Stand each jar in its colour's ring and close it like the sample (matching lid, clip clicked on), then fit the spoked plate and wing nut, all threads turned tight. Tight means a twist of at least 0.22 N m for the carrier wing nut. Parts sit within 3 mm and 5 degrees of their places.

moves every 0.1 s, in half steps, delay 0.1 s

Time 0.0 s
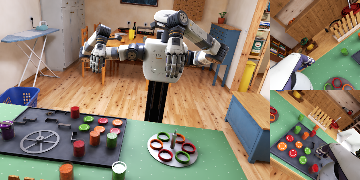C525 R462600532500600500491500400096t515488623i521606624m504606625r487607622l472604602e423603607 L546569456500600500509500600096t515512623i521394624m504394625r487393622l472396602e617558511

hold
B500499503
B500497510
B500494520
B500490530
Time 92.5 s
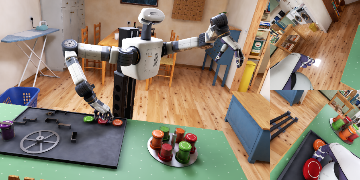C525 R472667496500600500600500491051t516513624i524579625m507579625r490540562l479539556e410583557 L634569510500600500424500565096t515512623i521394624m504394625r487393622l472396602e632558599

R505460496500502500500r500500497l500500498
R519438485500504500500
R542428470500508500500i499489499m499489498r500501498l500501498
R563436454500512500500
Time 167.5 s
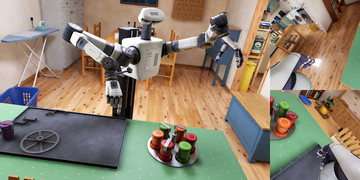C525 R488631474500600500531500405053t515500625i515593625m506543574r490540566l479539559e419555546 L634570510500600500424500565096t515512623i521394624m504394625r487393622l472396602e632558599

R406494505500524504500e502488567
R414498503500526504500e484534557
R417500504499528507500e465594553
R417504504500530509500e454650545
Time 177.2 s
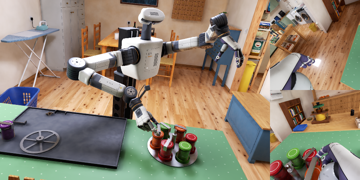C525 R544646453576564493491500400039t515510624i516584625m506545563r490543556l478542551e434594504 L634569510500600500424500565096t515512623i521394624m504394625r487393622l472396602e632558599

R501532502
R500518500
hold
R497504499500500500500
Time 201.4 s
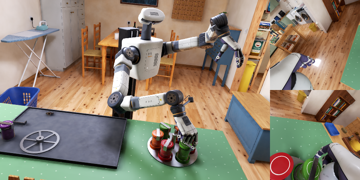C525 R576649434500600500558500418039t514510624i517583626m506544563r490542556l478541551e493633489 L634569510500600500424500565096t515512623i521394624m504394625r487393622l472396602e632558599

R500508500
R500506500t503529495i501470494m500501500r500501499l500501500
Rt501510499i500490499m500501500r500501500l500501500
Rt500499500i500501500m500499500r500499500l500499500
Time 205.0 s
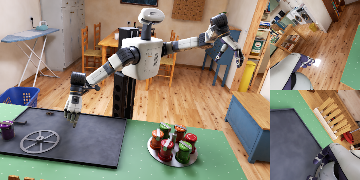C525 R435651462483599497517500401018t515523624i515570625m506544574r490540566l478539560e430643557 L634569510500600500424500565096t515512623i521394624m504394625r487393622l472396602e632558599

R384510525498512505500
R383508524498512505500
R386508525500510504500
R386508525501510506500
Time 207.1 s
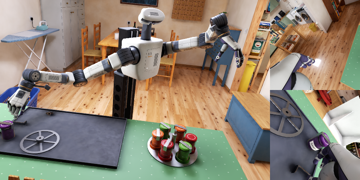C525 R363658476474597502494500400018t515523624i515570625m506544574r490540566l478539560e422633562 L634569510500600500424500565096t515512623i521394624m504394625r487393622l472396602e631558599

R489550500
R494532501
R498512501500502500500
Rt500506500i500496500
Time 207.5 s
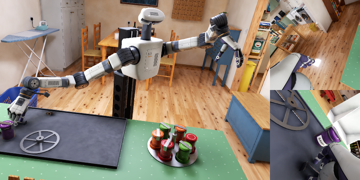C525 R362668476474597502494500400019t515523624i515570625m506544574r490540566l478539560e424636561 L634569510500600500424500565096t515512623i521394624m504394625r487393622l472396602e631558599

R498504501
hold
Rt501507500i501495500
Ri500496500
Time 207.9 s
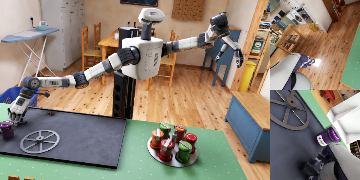C525 R362667477474597502493500400015t514525625i515566625m506544574r490540566l478539560e424635561 L634569510500600500424500565096t515512623i521394624m504394625r487393622l472396602e632558599

Rt500508499i500496500
Rt500509499i500496500
Rt501509499i501496500
Rt501508499i500495500
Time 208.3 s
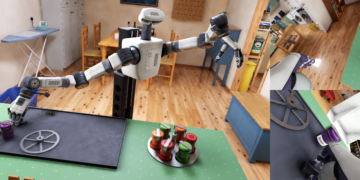C525 R362667477474597502493501400010t514528625i515562625m506544574r490540566l478539560e424635561 L634569510500600500424500565096t515512623i521394624m504394625r487393622l472396602e632558599

Rt501507499i500495500
Ri501495500
Rt500504500i501494500
Rt500503500i501493499
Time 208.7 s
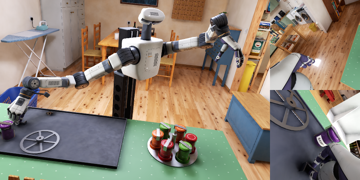C525 R362667476474596502493500400000t515537624i516558626m506544574r490540566l478539560e424636561 L634570510500600500424500565096t515512623i521394624m504394625r487393622l472396602e632558599

Rt500504500i501493499
Rt500504500
Rt501504498i502491497r500500499
Rt501509496i502486495m500500497r500500497l501500497
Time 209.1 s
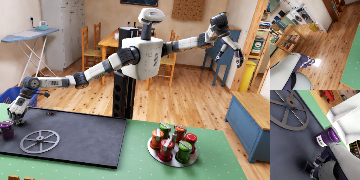C525 R362667476474596501493500400000t515540625i516556627m506544574r490540566l478539560e424636561 L634570510500600500424500565096t515512623i521394624m504394625r487393622l472396602e631558599

Rt501513495i503482493
Rm500500497r500500497
Rm500500497r500500497l501501497
R510496502502502499500t502512495m500500497r500500497
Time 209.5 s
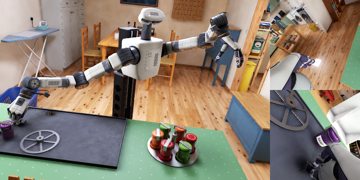C525 R362667476474596501493500400000t515541624i516554626m506544571r490540563l479539557e424636561 L634570510500600500424500565096t515512623i521394624m504394625r487393622l472396602e631558599

R528478499502506499500m500500497r500500497l500500498
R557468490500510500500t502510496i503486495m500500497r500500497l500500498
R589470482500516500500t501507498i502491497m500500497l500500498
R609482480500520500500t501506498i501492497m500500497r500501498l500501498
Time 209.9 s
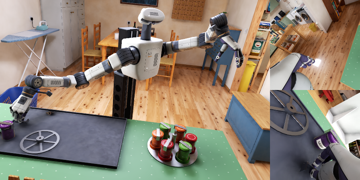C525 R370663475474597503488500401000t515540624i517553626m506544567r490540559l479540553e425638564 L634569510500600500424500565096t515512623i521394624m504394625r487393622l472396602e631558599

R617492476500520500500t501508498i501490497
R615498477499520498500t501510497i501489496m500501498l500501499
R615498477501522497500t502511496i502487495r499501499l500501499
R615498477501522497500t502513495i502486494
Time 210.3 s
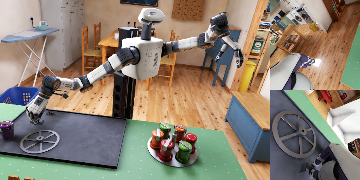C525 R390662471474596506476499403000t515539624i517553626m506544564r490541558l478541552e430644565 L634569510500600500424500565096t515512623i521394624m504394625r487393622l472396602e631558599

R615498477500522500500t502515494i503485494m500500499r500501499
R617498476500522500500t502514495r500501499
R615496477502520499500r500502499
R615498477501520497500i500485494
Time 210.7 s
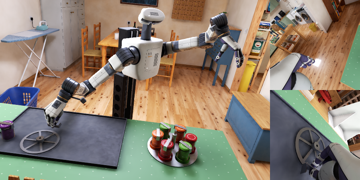C525 R417661467476596510459499409000t515540624i519553626m506545563r490542556l478542551e436651557 L634569510500600500424500565096t515512623i521394624m504394625r487393622l472396602e631558599

R611502479501520497500
R597510481500518500500
R574520484500514500500
R546526490500508500500
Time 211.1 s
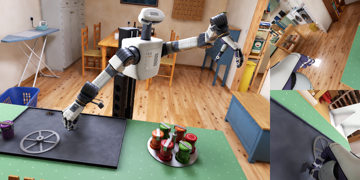C525 R437662463478597513448500415000t515540624i516553626m506545563r490543556l478542551e441653549 L634569510500600500424500565096t515512623i521394624m504394625r487393622l472396602e631558599

R520524496502504499500
R504520500t503511496i502487495
R500516500t502507498i501492497
R498510501t502506498i501493498m500500501r500500501
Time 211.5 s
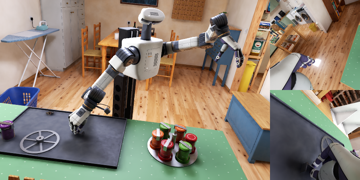C525 R443667462478596515444500417000t515540624i516554626m506545563r490543556l478542551e444656547 L634569510500600500424500565096t515512623i521394624m504394625r487393622l472396602e631558599

Rr500499501l500500501
Rt502507498m500500502
R500502500
Rr500500501
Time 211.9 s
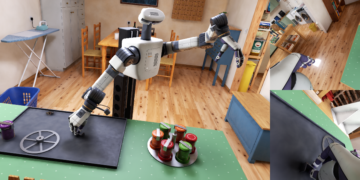C525 R443667462478597514445500417000t515539624i516553626m506545564r490542557l478542552e444656547 L634569510500600500424500565096t515512623i521394624m504394625r487393622l472396602e632558599

Rt502506498i501494498
Rt500502499i500498499r500500499
Rt500499500i500501500r500500499
Rt500497500i500503500
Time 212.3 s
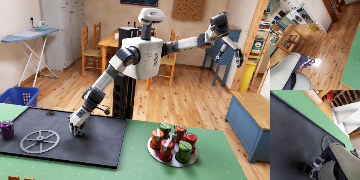C525 R443667462478597515445500417000t515539624i516554626m506545565r490542557l478542552e444656547 L634569510500600500424500565096t515512623i521394624m504394625r487393622l472396602e632558599

Rt500495500i499505500
Rt500483500i499519499m500499503r500499502l500500502
Rt500487500i499521498m500499505r500498506l501498505
Rt500492500i499520498m500501504l501499503
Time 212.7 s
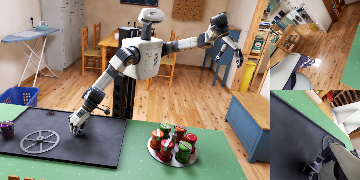C525 R443667463478597515445500417006t515531624i516559625m506544566r490542557l478541553e444656547 L634569510500600500424500565096t515512623i521394624m504394625r487393622l472396602e632558599

Ri499505500m500500506r500500504l500500502
Ri500497501r500500503l500500502
Ri500494501
Rt500498500r500500502
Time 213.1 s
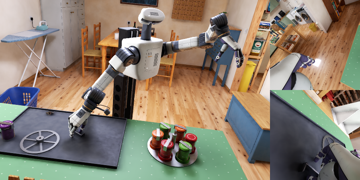C525 R443667462478597515445500417020t515524624i515575625m506544573r490541564l478540557e444656547 L634569510500600500424500565096t515512623i521394624m504394625r487393622l472396602e631558599

Rl500500501
Rr500500501
Rm500500501
Rl501499501
Rt501506499i501494499m500500499r500500499l501499500
R500498500t501512498i502489498m500500497r500500497l501500498
Rt501514497i502488497m500500497
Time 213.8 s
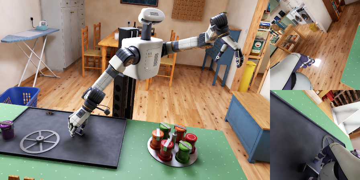C525 R443667462478597515445500417018t515524624i515570625m507544574r490540566l479539559e444656547 L634569510500600500424500565096t515512623i521394624m504394625r487393622l472396602e631558599

Rt499495501i499505501m500500502r500500502l500500501
Rt499490502m500500502r500500502
Rm500500502r500500502
hold
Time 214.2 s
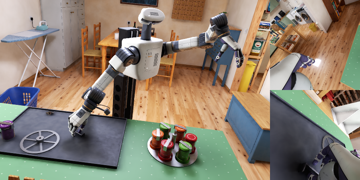C525 R443667462478597515445500417014t515527624i516568625m507544574r490540565l479539559e444656547 L634569510500600500424500565096t515512623i521394624m504394625r487393622l472396602e631558599

hold
R498476501497494497500t500488500i500512500
R498454501494486492500t500477500i500523500
R496452500492476486500
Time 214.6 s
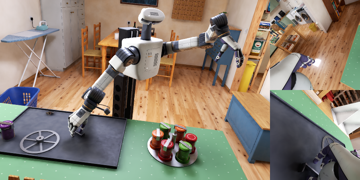C525 R443664462479597513447500415029t515517624i515577625m507543574r490540566l479539559e443655547 L634570510500600500424500565096t515512623i521394624m504394625r487393622l472396602e631558599

R495468498490470483500
R493484499491468480500i500503500
R493492499493466479500
R493496499493466479500
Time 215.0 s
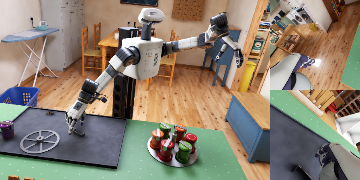C525 R442658462490599504466500406053t515500624i515593625m507543574r490540566l479539559e443656551 L634569510500600500424500565096t515512623i521394624m504394625r487393622l472396602e632558599

R492500497493466479500
R492502497495468478500
R494502496497466477500
R494502496498466477500
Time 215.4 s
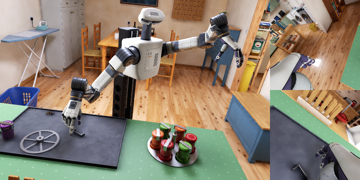C525 R441658461503600499487500401053t515500624i515593625m507543574r490540566l479539559e443656553 L634569510500600500424500565096t515512623i521394624m504394625r487393622l472396602e632558599

R493502494498466477500
R493502494501466478500
R493504494503466477500
R493502494504468479500
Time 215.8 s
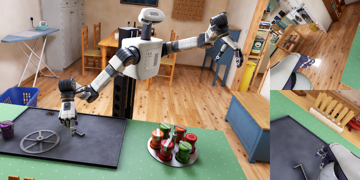C525 R441659460520598502511500401053t515500624i515593625m507543574r490540566l479539559e441654551 L634569510500600500424500565096t515512623i521394624m504394625r487393622l472396602e632558599

R493504494505468478500
R495502494506466480500
R495502494508466479500
R494502492508466479500e479462457
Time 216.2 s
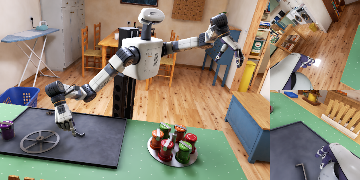C525 R440659459533594512535500406053t515500624i515593625m507543574r490540566l479539559e438649544 L634569510500600500424500565096t515512623i521394624m504394625r487393622l472396602e632558599

R496504491511466480500e468450464
R496504491512466482500e460436465
R495504494514468483500e462432460
R495504494514466483500e471428449
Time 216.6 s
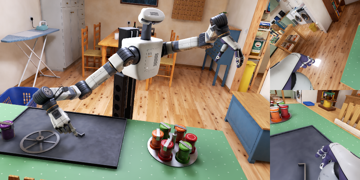C525 R440659458541587528557500418053t515500624i515593625m507543574r490540566l479539559e432640536 L634569510500600500424500565096t515512623i521394624m504394625r487393622l472396602e632558599

R497506493514466483500e483428437
R498506490515468485500e498430426
R498506490516470486500e514436419
R499504492515474489500e528448420
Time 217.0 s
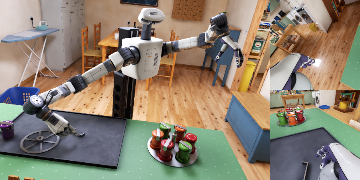C525 R439660458542577547575500433053t515500624i515593625m507543574r490540566l479539559e428625524 L634569510500600500424500565096t515512623i521394624m504394625r487393622l472396602e632558599

R498500495512480492500
R497498499505488496500
R498500501502496499500
hold
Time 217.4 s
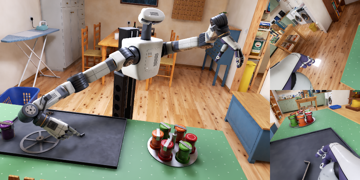C525 R438660457539571559584499445053t515500624i515593625m507543574r490540566l479539559e434617510 L634570510500600500424500565096t515512623i521394624m504394625r487393622l472396602e632558599

hold
hold
R513518514500498500500
R524534529e474530551
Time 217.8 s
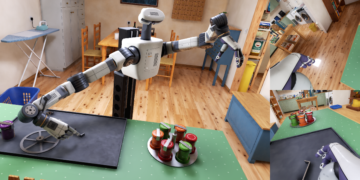C525 R438660457539571559584500445053t515500624i515593625m507543574r490540566l479539559e434617510 L634569510500600500424500565096t515512623i521394624m504394625r487393622l472396602e632558599

R525540537e473532558
R518534531
R513522518
hold
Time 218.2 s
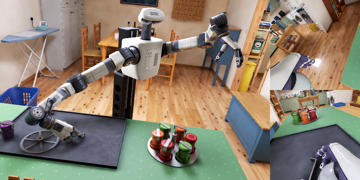C525 R443667463538571559584500446053t515500624i515593625m507543574r490540566l479539559e430623520 L634569510500600500424500565096t515512623i521394624m504394625r487393622l472396602e632558599

hold
Rt500508500i500493500
Rt500514500i500487500
Rt499514500i500487500
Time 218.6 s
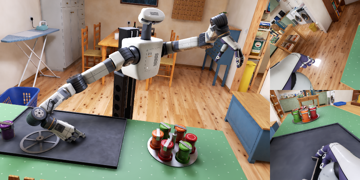C525 R443668464538571560584500446050t516502624i515591625m507543574r490540566l479539559e429624521 L634569510500600500424500565096t515512623i521394624m504394625r487393622l472396602e632558599

Rt499506500i500495500
Rt500516499i501485499m500500498r500500498l500500498
Rt501527497i502474497m500500497r500500497
Rt500530496i502471496m500500497l501500497
Rt500531495i502469495m500500497r500500497
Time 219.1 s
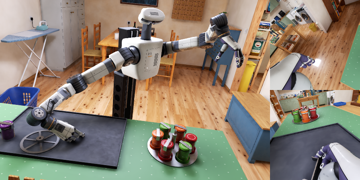C525 R443668464538571559584500446039t517510624i516584625m507544571r490540563l479539557e429624521 L634569510500600500424500565096t515512623i521394624m504394625r487393622l472396602e632558599

Rm500500497r500500497l501501498
Rm500500497r500500497l500500498
Rm500500497r500500497l500500498
hold
R513496499497500503500m500500497r500501497l500501498
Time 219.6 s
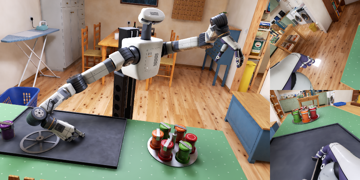C525 R443668464538571559584500446039t516510625i515584625m507544567r491540559l479540554e429624521 L634569510500600500424500565096t515512623i521394624m504394625r487393622l472396602e632558599

R538482496490498507500
R568468496482496513500
R594460495476496515500t502531494m500501498r499501499l500501499
R611460494471496518500
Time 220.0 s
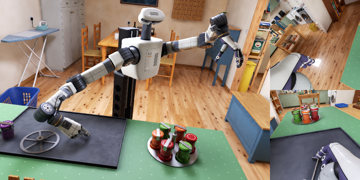C525 R453664463532578554585501448039t515510625i515584625m507544564r491541557l479541552e427626526 L634569510500600500424500565096t515512623i521394624m504394625r487393622l472396602e632558599

R618462494469496518500e495510522
R619466493469496518500r500501499e496502511
R619466493470494516500
R619466493468494517500
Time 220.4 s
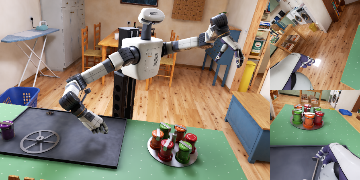C525 R476657462520591536587501450039t515510624i515584626m507545563r490542556l478542551e426628532 L634569510500600500424500565096t515512623i521394624m504394625r487393622l472396602e632558599

R619464493468496517500
R618466494468496517500
R618466494468494517500
R616468494467494515500e512452440
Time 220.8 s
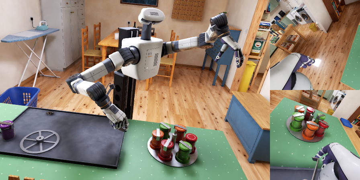C525 R500651460507599515589501454039t515510624i515584626m507545563r490542556l478542551e427625526 L634569510500600500424500565096t515512623i521394624m504394625r487393622l472396602e632558599

R616468494469496514500
R616470494469496514500
R616468494467496515500
R616468494467494515500
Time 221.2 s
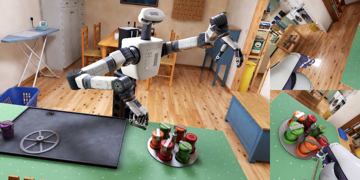C525 R527643458495599489590500457039t515510624i515584626m507545563r490542556l478542551e434608506 L634569510500600500424500565096t515512623i521394624m504394625r487393622l472396602e632558599

R615470493467496515500
R614470491467496515500e602334415
R615470493467496515500e624344429
R618470494467494515500e642370445
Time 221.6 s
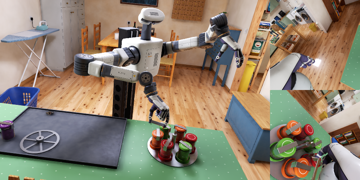C525 R550637456485593466592501460039t515510624i515584626m507545563r490542556l478542551e454576489 L634569510500600500424500565096t515512623i521394624m504394625r487393622l472396602e631558599

R618472494466494513500e651400461
R616476494466494513500e649422475
R616480494466494513500e652444487
R609504495470496511500t503530495r500501500
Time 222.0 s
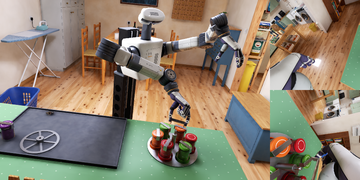C525 R571632454479582447593501464039t515510624i515584626m507545563r490542556l478542551e477561484 L634569510500600500424500565096t515512623i521394624m504394625r487393622l472396602e631558599

R592544496474496510500
R562568496481496506500
R529572496490498502500
R505554498
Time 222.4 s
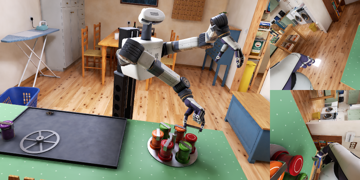C525 R588640453476571434594501466039t516510625i515584626m507545563r490543556l478542551e505560483 L635570510500600500424500565096t515512623i521394624m504394625r487393622l472396602e631558599

R497526499
hold
hold
hold
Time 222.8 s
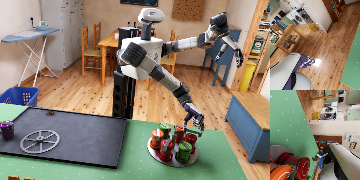C525 R588645453476571434594500466039t517510625i515584626m507545563r490543556l478542551e508563483 L634569510500600500424500565096t515512623i521394624m504394625r487393622l472396602e631558599

R500516500
R498532501
R498538501e520510500
R500530500e524500505
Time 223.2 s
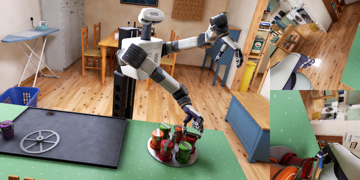C525 R588649453476571434594500466039t517510625i515584626m507545563r490543556l478542551e509565482 L634569510500600500424500565096t515512623i521394624m504394625r487393622l472396602e631558599

R500516500
R500506500
R500504500
hold
hold
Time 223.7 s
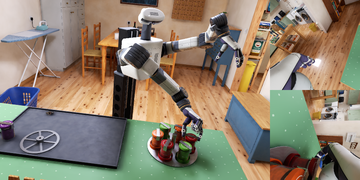C525 R588652453476571433594500466039t515510624i514584625m507545563r490543556l478542551e512565483 L634569510500600500424500565096t515512623i521394624m504394625r487393622l472396602e631558599

Rt501516499i501484499
Rt501500500i500500501
Rt500498500i500502500
Rt501496500i501504500
Rt501494500i501505500m500499503r500499502l500499501
Rt500496500m500499506r500500504l500499504
